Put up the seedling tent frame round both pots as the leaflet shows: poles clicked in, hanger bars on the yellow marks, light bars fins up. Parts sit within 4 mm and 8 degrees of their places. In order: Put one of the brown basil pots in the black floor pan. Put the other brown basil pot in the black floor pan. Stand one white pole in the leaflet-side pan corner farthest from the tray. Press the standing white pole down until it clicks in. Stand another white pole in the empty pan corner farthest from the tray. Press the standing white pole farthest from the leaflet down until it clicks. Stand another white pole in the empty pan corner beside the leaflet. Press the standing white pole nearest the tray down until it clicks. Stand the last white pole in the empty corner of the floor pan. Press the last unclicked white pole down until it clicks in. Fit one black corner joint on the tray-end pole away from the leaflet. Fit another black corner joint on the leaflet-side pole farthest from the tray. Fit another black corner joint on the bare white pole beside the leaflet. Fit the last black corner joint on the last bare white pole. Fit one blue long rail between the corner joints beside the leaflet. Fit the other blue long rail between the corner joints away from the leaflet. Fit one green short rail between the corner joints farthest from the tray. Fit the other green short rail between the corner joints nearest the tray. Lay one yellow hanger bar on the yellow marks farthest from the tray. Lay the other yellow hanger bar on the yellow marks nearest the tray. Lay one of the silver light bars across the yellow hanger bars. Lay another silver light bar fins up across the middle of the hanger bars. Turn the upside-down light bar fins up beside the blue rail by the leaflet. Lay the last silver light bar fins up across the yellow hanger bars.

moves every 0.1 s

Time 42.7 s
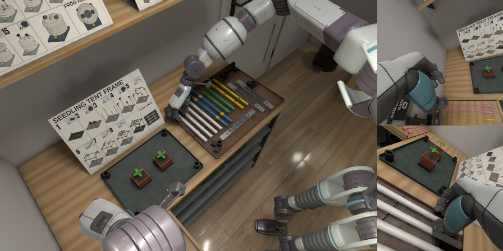C556 R487738430504600503426505433019t521538653i534577655m509577654e590621482 L461642277500600500592501461036t521470653i534414655m509414654e544638181

R499516500
R500515500
R500510500
hold
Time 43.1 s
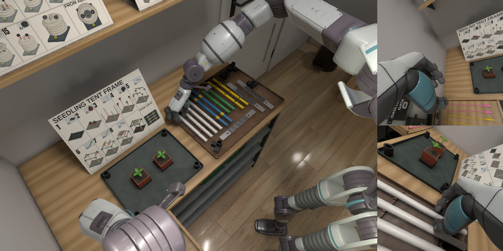C556 R487743430504600504426505433016t522539653i534576654m509576653e588623481 L461641277499600500592501461036t521470653i534414655m509414654e544637181

R501505501t500499500i500499500m500501501
Rt500499500i500496500m500498501
Rt500499500m500498501
Ri500495500m500503501
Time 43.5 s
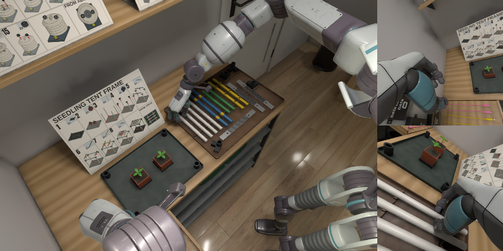C556 R487743430503600504426505433013t522540653i534573655m509573653e588623481 L461642276500600500592501461036t521470653i534414655m509414654e544638181

Ri500495500
Rt501512497i499495498m500497499
Rt503525491i497489495m499490496
Rt504536485i496483492m499484493
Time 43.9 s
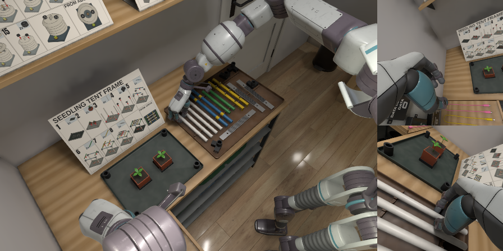C556 R487743430503600504426505433010t522541652i534572654m509572653e588623481 L461641276499600500592501461036t521470653i534414655m509414654e544638181

hold
hold
R500496500
R500489500
R499480500
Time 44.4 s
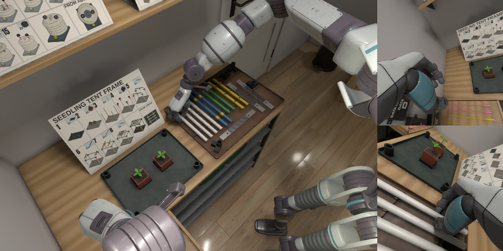C556 R487742430504600504426506433009t521543652i533572654m509572653e589622482 L461642277500600500592501461036t521470653i534414655m509414654e544638181

R500474499
R499465499501500502500
R496458497502498504500
R492452496504497508500
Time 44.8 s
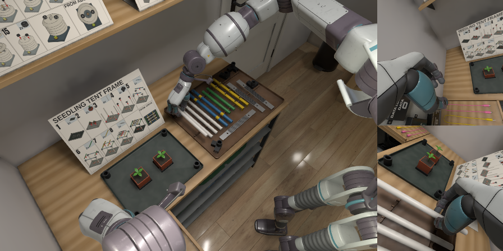C556 R486727429500600506427504432009t521543652i533572654m509572653e594618484 L461641277499600500592501461036t521470653i534414655m509414654e544637181

R488451493506495511500
R484454490507494514500e510487503
R480458487507494515500
R477463485508494516500
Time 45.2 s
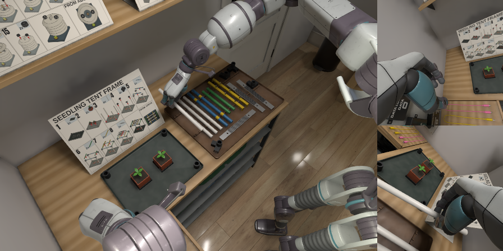C556 R479708426480597515432497427009t521543652i533572654m509572653e599613485 L461641277499600500592501461036t521470653i534414655m509414654e544637181

R475467483508493516500
R471470480508493516500e490502497
R470473478508494516500e486505496
R473479478507494514500e485510495
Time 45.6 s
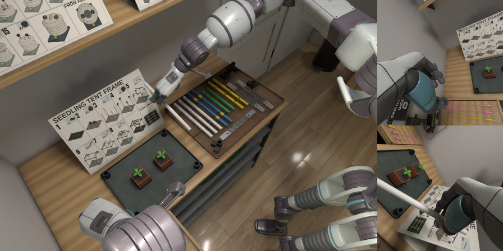C556 R468696420460589523439493421009t521543652i533572654m509572653e595613484 L461641277499600500592501461036t521470653i534414655m509414654e544637181

R475484480506495513500e486515495
R476485481506495512500e488521495
R479491481506495511500e489528495
R479491481505496511500e489529494
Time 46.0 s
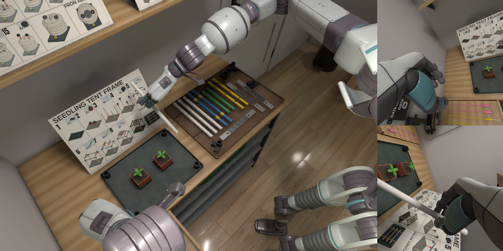C556 R455687410442576527448490415009t521543652i533572654m509572653e590621482 L461641277500600500592501461036t521470653i534414655m509414654e544637181

R477492478505496512500e487530492
R473491473506494514500e483534489
R471492467508493516500e480541485
R470494463509493517500e479549480
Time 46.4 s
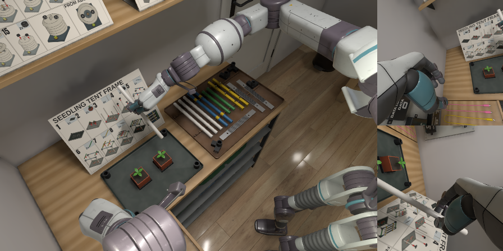C556 R444683400426562528456489411009t521543652i533572654m509572653e582635477 L461642277500600500592500461036t521470653i534414655m509414654e544638181

R470495462508494517500e481555476
R472498461508494517500e483559471
R475501460508493517500e485564466
R476501460508493517500e490571459
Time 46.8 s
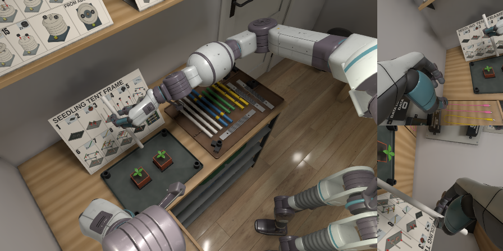C556 R432681386414542527466490407009t521543652i533572654m509572653e574658465 L461641277500600500592501461036t521470653i534414655m509414654e544637181

R478504460508494516500e493576451
R479505459508494517500e496574444
R480507457508494517500e496565442
R480511454508494516500e493554441
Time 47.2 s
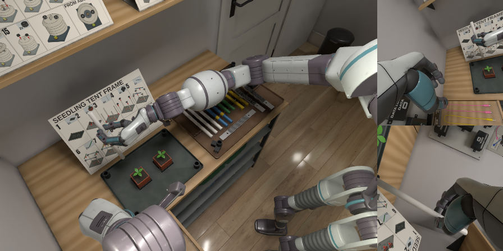C556 R421682367404516521478495403009t521543652i533572654m509572653e571686444 L461641277499600500592501461036t521470653i534414655m509414654e544637181

R479515455507495514500e490542444
R476519469505497510500e489526457
R476522486503498506500e490512472
R485521497e495507484
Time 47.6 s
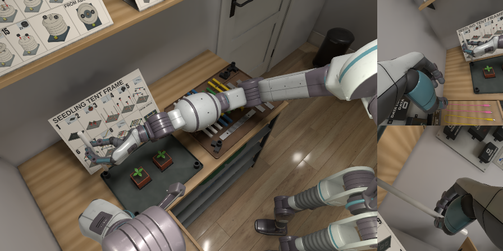C556 R413688354402501517483500401009t521543652i533572654m509572653e567698427 L461641276499600500592501461036t521470653i534414655m509414654e544638181

R495517500e501507490
R500510499e502505495
Re500501498
hold
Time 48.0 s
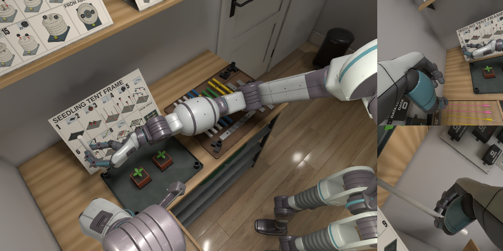C556 R410693354401500516484500401009t521543652i533572654m509572653e567700424 L461641277499600500592501461036t521470653i534414655m509414654e544638181

hold
hold
hold
R501500500
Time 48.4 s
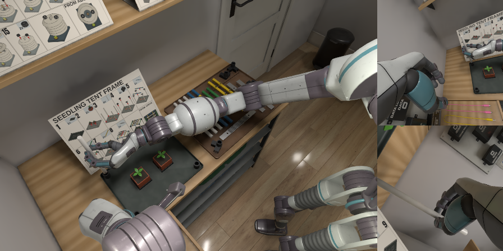C556 R410694354401500516484500401009t521543652i533572654m509572653e567700424 L461641277500600500592501461036t521470653i534414655m509414654e544638181

R501502499501500501500
R501505499501500502500
R501505499
R500505500
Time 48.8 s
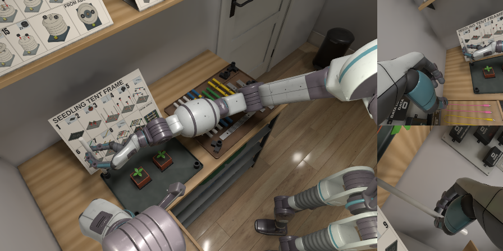C556 R411695354401498516484501401009t521543652i533572654m509572653e568701423 L461641277500600500592501461036t521470653i534414655m509414654e544638181

R500505500
R500506500
R501506500
R500505500
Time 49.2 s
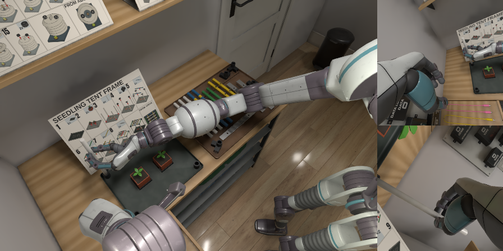C556 R411698354401498516484501401009t521543652i533572654m509572653e569701423 L461641277499600500592501461036t521470653i534414655m509414654e544638181

R500506500
R500506500
R500506500
R500505500
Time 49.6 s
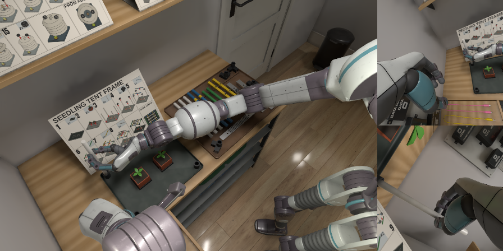C556 R410700354401498516484501401009t521543652i533572654m509572653e569702422 L461641277499600500592501461036t521470653i534414655m509414654e544638181

R500505500
R500506500
R500506500
R500505500
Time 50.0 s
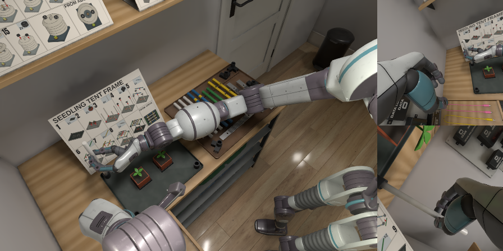C556 R410703354401498516484501401009t521543652i533572654m509572653e569702422 L461641277499600500592501461036t521470653i534414655m509414654e544638181

R500505500
R500504500
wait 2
Rt503526490i498487495m499489495
Rt501509498i499495499m500496499
Rt500499500i500501500m500501500
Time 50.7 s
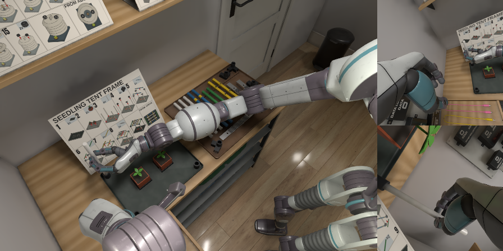C556 R410704354401498516484501401010t521542652i533573655m509572653e569703422 L461641277499600500592501461036t521470653i534414655m509414654e544638181

hold
Rt500500499i500501499
Rt500500499i500501500m500501500
Rt500498500i500503500m500503500
